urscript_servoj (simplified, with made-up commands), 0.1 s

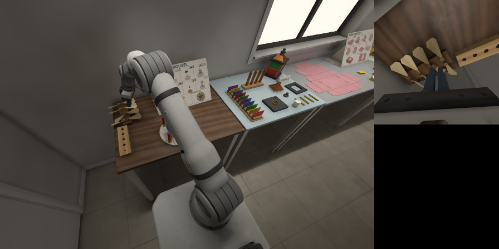R joints -15 48 73 17 52 -64, 716 226 142, 8 26 -96, -93 36 2, 6. Torso joints 522. Base. Camera -5 123 728, 59 -22 -78, -36 -93 0
servoj([-0.2578, 0.8346, 1.2703, 0.2951, 0.9083, -1.1111])
rq_move(241)
set_torso([0.522])
set_base([0.000, 0.000, 0.0000])

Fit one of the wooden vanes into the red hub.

servoj([-0.2894, 0.8130, 1.2872, 0.2456, 0.8489, -1.1571])
rq_move(200)
set_base([0.000, 0.000, 0.0001])
